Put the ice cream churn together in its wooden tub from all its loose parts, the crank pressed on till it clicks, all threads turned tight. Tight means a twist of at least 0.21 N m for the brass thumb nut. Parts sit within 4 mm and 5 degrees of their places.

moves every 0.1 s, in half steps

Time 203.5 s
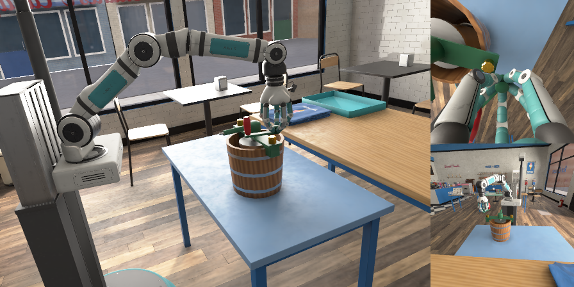C521 R540590507500600500473500404018t500483645i517495646m510514646r490514646l483495646e439515505

B435500501
B439500501
B443500500
Ri476506485r517482484 B448500500
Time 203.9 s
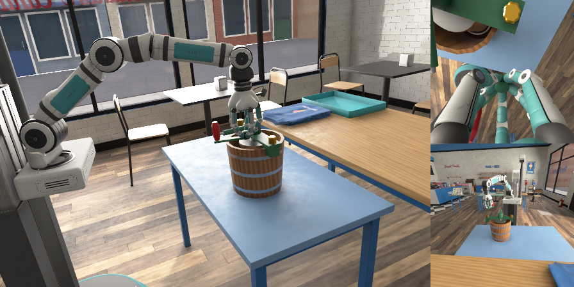C521 R514590502500600500473500404018t500483645i517495646m510514646r490514646l483495646e412515499

B455500500
B462500501
B470500500
B479500500
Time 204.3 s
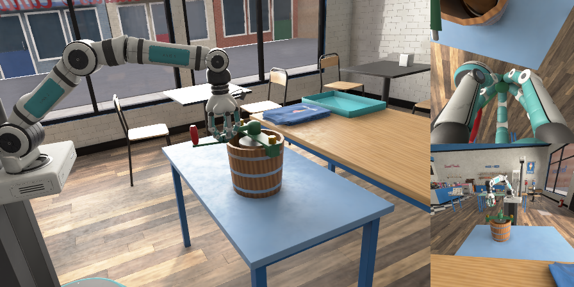C521 R497590498500600500473500404018t500483645i517494646m510514646r490514646l483495646e396515495

B487500500
R500498500499498502500
hold
hold
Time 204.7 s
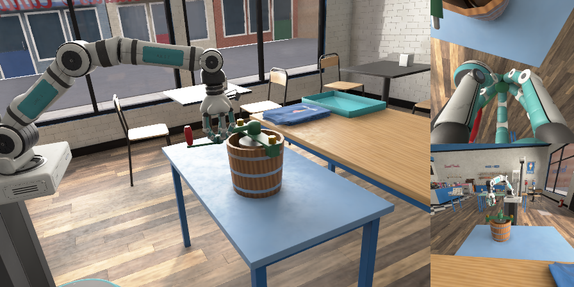C521 R494590497500600500474499403018t500483645i517494646m510514646r490514646l483495646e392515495

hold
hold
R492498506498498491500
R490504514497496480500
